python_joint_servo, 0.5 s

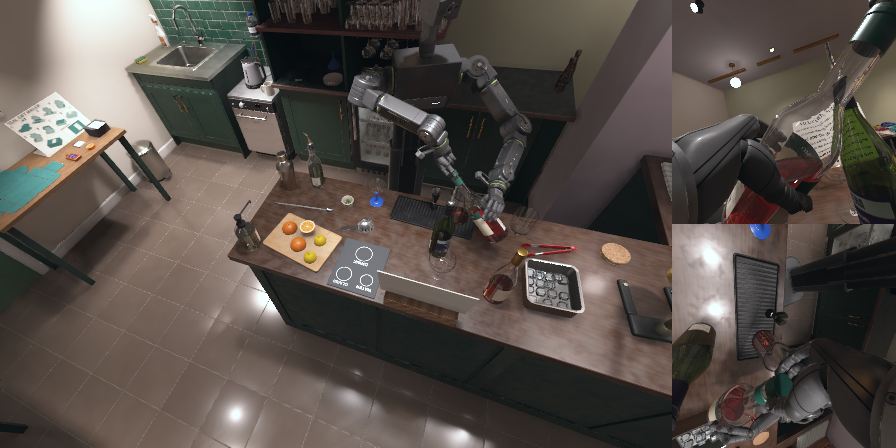R joints 114 18 -114 76 -46 59 24, 593 22 320, 58 56 -60, -73 3 -68, 26, tips 13 19 104, 21 56 105, 5 58 106, -9 36 47, -18 35 43. L joints 47 35 -54 79 6 -5 76, 701 120 207, 55 -60 -59, -73 0 -68, 70, tips 13 5 104, 17 -82 106, 4 -74 107, -12 -74 103, -23 -79 90. Torso joints 924. Base. Camera 1430 -316 1141, -61 -8 -79, 0 99 -10
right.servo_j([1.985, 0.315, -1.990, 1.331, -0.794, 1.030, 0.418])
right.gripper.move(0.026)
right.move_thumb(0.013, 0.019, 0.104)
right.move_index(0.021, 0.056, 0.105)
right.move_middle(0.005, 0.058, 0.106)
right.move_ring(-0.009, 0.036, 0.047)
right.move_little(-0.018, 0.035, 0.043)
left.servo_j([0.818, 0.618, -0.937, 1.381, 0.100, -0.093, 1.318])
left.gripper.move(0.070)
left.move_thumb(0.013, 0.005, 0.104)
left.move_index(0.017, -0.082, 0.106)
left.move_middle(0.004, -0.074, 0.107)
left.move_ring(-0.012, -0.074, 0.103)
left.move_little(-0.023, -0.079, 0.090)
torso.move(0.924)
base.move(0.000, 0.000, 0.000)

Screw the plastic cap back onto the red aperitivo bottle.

right.servo_j([2.014, 0.289, -2.014, 1.353, -0.865, 1.035, 0.374])
right.gripper.move(0.011)
right.move_thumb(0.014, 0.032, 0.101)
right.move_index(0.019, 0.050, 0.103)
right.move_middle(0.005, 0.052, 0.104)
right.move_ring(-0.009, 0.036, 0.046)
left.servo_j([0.820, 0.624, -0.939, 1.391, 0.099, -0.100, 1.317])
left.gripper.move(0.055)
left.move_thumb(0.015, -0.053, 0.094)
left.move_index(0.017, -0.056, 0.107)
left.move_middle(0.003, -0.055, 0.102)
left.move_ring(-0.011, -0.069, 0.103)
